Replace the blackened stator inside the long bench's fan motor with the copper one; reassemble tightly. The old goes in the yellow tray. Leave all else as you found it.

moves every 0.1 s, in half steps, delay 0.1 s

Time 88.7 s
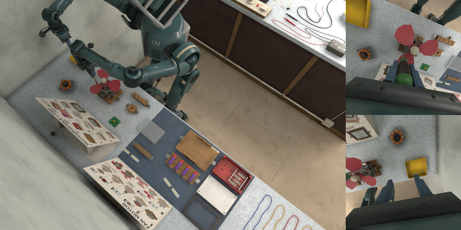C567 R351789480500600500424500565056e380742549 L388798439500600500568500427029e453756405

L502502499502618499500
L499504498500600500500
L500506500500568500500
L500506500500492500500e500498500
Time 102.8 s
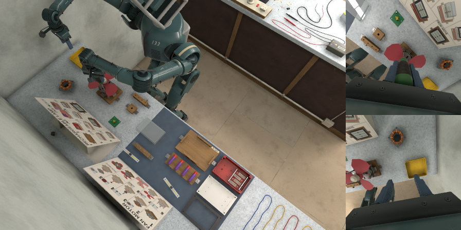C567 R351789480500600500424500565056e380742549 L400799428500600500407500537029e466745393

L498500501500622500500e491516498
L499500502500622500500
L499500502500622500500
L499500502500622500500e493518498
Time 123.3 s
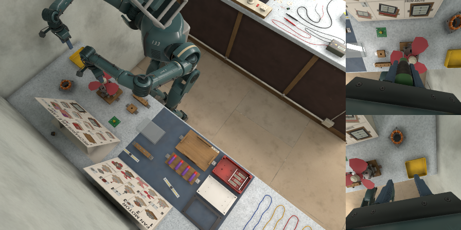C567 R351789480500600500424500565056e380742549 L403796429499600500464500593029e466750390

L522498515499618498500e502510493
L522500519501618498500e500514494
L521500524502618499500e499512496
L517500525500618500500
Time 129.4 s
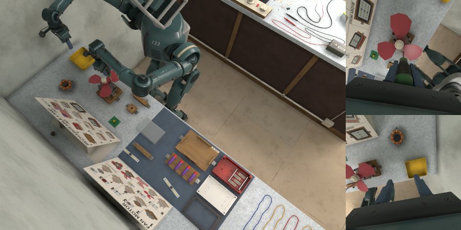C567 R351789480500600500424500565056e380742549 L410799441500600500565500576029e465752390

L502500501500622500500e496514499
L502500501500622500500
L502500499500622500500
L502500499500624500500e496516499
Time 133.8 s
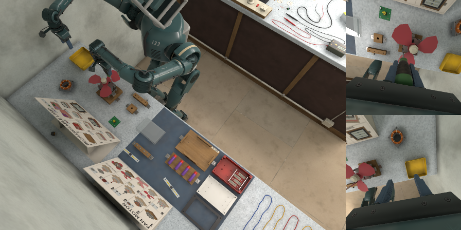C567 R351789480500600500424500565056e380742549 L410799441499600500441499581029e467745391

L501500502499622498500
L499500502500622500500e495522495
L501500502500622500500
L501500502500622500500
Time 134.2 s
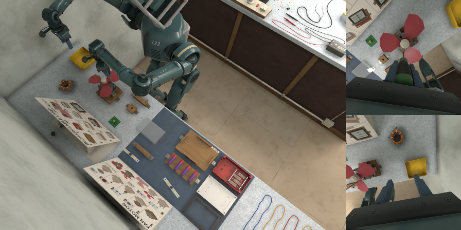C567 R351789480500600500424500565056e380742549 L410799441500600500526500597029e465750391

L501500502500622500500e495518497
L501500502500622500500
L501500502500622500500
L502500501499624498500e496516499
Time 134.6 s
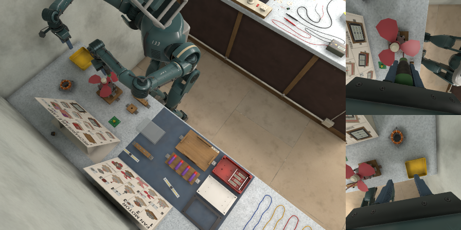C567 R351789480500600500424500565056e380742549 L410799441499600500592501540029e464755390

L502500499500624500500
L502500501502622499500
L502500499502622499500e498514499
L500500500500622500500
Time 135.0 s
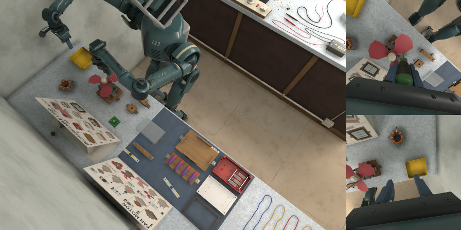C567 R351789480500600500424500565056e380742549 L411799441500600500588500453029e463758390

L502500499500622500500
L502500499500618500500e500498500
L499504498500600500500e506482498
L499506498500566500500
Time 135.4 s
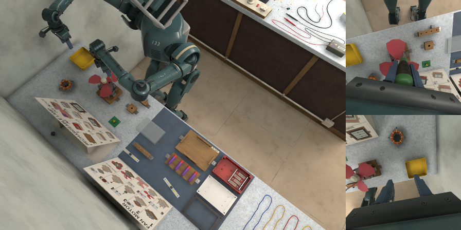C567 R351789480500600500424500565056e380742549 L411799441500600500521500402029e463758390

L500506500500492500500
L500504500500422500500
L500504500500386500500e504484501
L498504501500378500500
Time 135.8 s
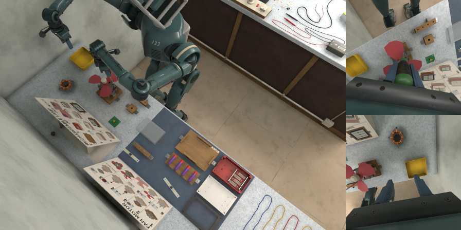C567 R351789480500600500424500565056e380742549 L411799441500600500539500408029e464756389

L498504501498376501500
L498504501498376501500e503480503
L498504501500376500500
L498504499500376500500
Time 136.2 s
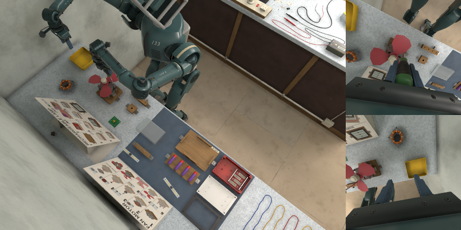C567 R351789480500600500424500565056e380742549 L410799441500600500596500472029e465753390

L498504499500378500500e505478505
L498504499500378500500
L498504499498378501500
L499504498498376501500
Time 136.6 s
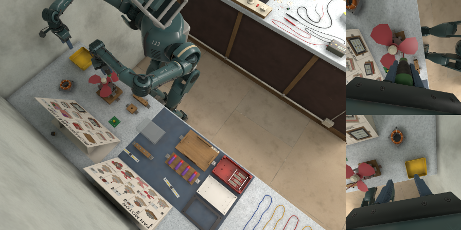C567 R351789480500600500424500565056e380742549 L410799441500600500583500556029e466748391

L499504498500376500500
L499504498500378500500
L499504498500378500500
L499504498498376501500e506474509
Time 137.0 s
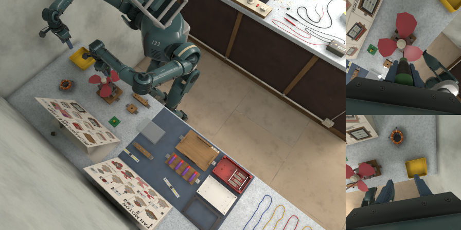C567 R351789480500600500424500565056e380742549 L410799441500600500509500600029e467745392

L501504498498376501500
L501504498500378500500e509470510
L501504498500378500500
L502504499498378501500
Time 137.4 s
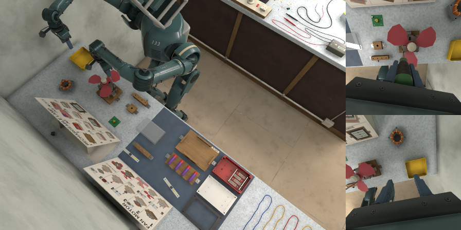C567 R351789480500600500424500565056e380742549 L410799440500600501428499570029e469739394

L502504499498378501500e508468516
L502504499498386501500
L502504499500426500500
L500504500
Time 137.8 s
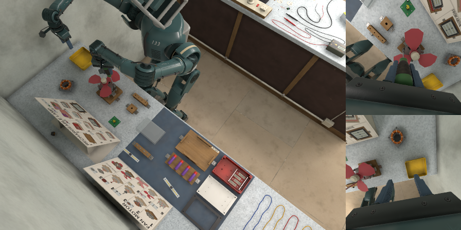C567 R351789480500600500424500565056e380742549 L411799441500600500400500495029e470734396

L500504500500494500500
hold
hold
L500500500499514498500
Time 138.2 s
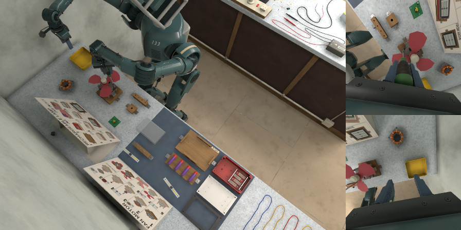C567 R351789480500600500424500565056e380742549 L411799441499600500401499489029e470734396

L500496500499536498500
L498494501500572500500e496514493
L499496498500604500500
L498500501500618500500e491528488
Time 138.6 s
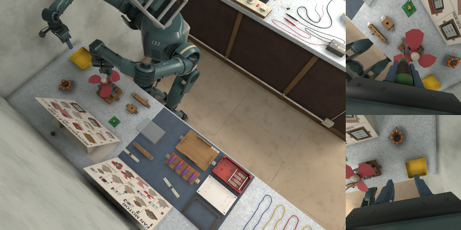C567 R351789480500600500424500565056e380742549 L410799441500600500404500527029e469737395

L498500501500622500500
L498500501500622500500e491526490
L498500501500622500500
L499500502500622500500
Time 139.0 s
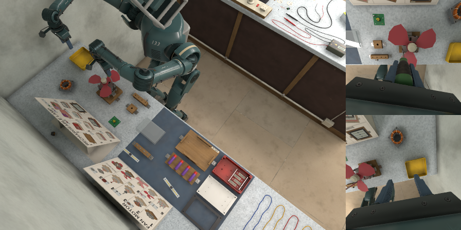C567 R351789480500600500424500565056e380742549 L410799441500600500460500592029e467743392

L501500502499622498500e491524496
L501500502499622498500
L501500502500622500500
L501500502502622499500e495520495
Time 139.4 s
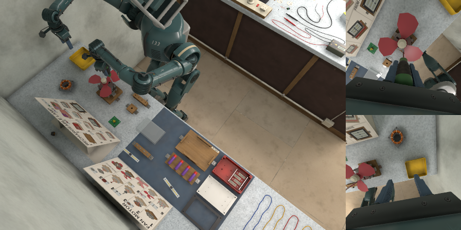C567 R351789480500600500424500565056e380742549 L410799441500600500547500588029e466749391

L501500502500622500500
L501500502500622500500
L502500501500622500500e495518497
L502500499500622500500
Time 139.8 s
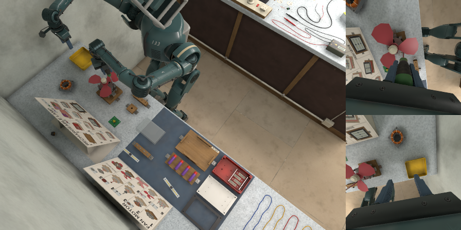C567 R351789480500600500424500565056e380742549 L410799441500600500598500519029e464753390

L502498499500622500500
L502500499500622500500e496516499
L500500500500622500500
L502500499500622500500
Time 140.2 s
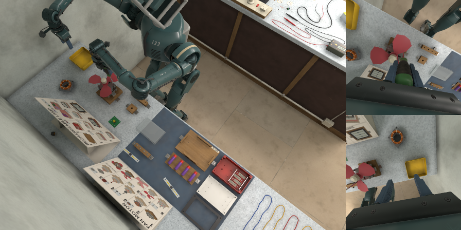C567 R351789480500600500424500565056e380742549 L410799441500600500576500435029e464757390

L502500499502618499500e498512499
L502504499500600500500
L500506500500568500500
L500506500500492500500
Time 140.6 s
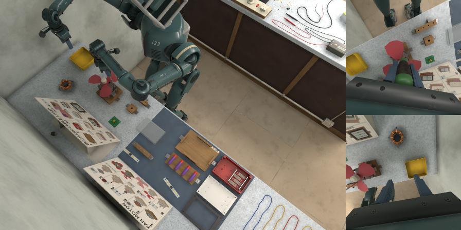C567 R351789480500600500424500565056e380742549 L411799441500600500508500400029e463759389

L500504500500420500500
L498504501500386500500e502486501
L498504501500378500500
L498504501500378500500e503480503
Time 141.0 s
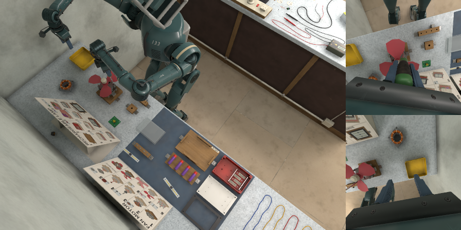C567 R351789480500600500424500565056e380742549 L411799441500600500558500419029e464757390

L498504501500376500500
L498504501500376500500
L498504501500376500500e503482503
L498504501500378500500
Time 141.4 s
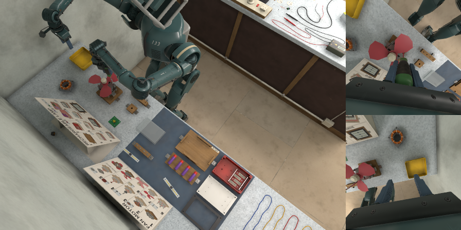C567 R351789480500600500424500565056e380742549 L410799441500600500600500493029e464754390

L498504499500376500500
L498504499500376500500e505480503
L498504499500376500500
L499504498500376500500e507476504
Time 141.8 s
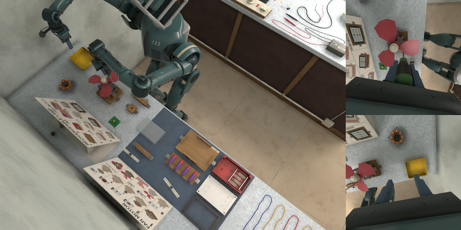C567 R351789480500600500424500565056e380742549 L410799441500600500568500573029e465749391

L499504498500378500500
L499504498500378500500
L499504498500376500500e508474506
L501504498500376500500
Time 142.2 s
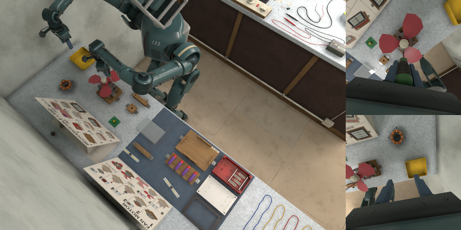C567 R351789480500600500424500565056e380742549 L410799441500600500487500599029e467744392

L501504498498376501500
L502504499498378501500e509472510
L502504499500378500500
L502504499500378500500e510468514
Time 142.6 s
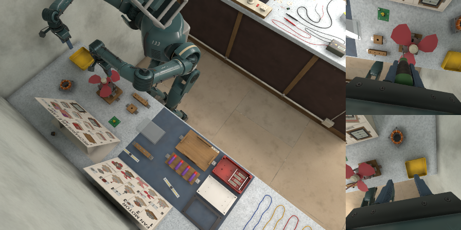C567 R351789480500600500424500565056e380742549 L410799441500600500415500552029e469739394

L502504499500386500500
L500504500500426500500
L500504500
L500504500500494500500
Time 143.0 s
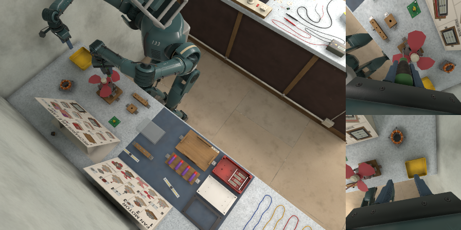C567 R351789480500600500424500565056e380742549 L411799441500600500401500490029e470735396

hold
L500504500500500500500
L500498500500514500500
L500496500500534500500
